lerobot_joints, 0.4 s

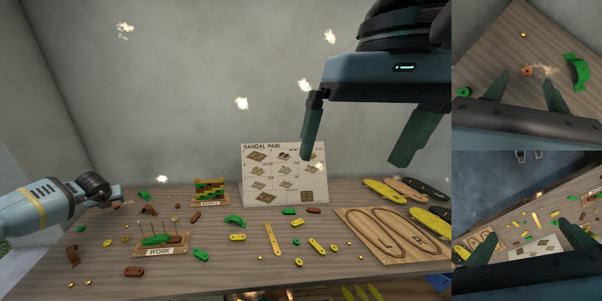R joints 148 28 -78 91 -57 115 -107, 412 -129 452, 0 0 -100, 0 100 0, 110. L joints 93 65 -79 75 -125 61 58, 606 589 55, 42 35 -84, 62 -78 -1, 61. Torso joints 426. Base. Camera 194 15 548, 89 15 -43, 16 -99 0
{"right_j1.pos": 148.0, "right_j2.pos": 28.0, "right_j3.pos": -77.8, "right_j4.pos": 90.7, "right_j5.pos": -57.0, "right_j6.pos": 115.1, "right_j7.pos": -106.5, "right_grip.pos": 100, "left_j1.pos": 93.4, "left_j2.pos": 65.0, "left_j3.pos": -78.6, "left_j4.pos": 75.5, "left_j5.pos": -124.9, "left_j6.pos": 60.8, "left_j7.pos": 58.2, "left_grip.pos": 56, "t1.pos": 426.3, "forward.pos": 0.0, "left.pos": 0.0, "turn_left.pos": 0.0}

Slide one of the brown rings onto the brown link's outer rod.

{"right_j1.pos": 148.1, "right_j2.pos": 27.9, "right_j3.pos": -77.7, "right_j4.pos": 90.6, "right_j5.pos": -57.0, "right_j6.pos": 115.2, "right_j7.pos": -106.5, "right_grip.pos": 100, "left_j1.pos": 93.3, "left_j2.pos": 60.3, "left_j3.pos": -81.9, "left_j4.pos": 65.3, "left_j5.pos": -122.9, "left_j6.pos": 54.7, "left_j7.pos": 55.0, "left_grip.pos": 37, "t1.pos": 425.5, "forward.pos": 0.0, "left.pos": -0.2, "turn_left.pos": 0.0}
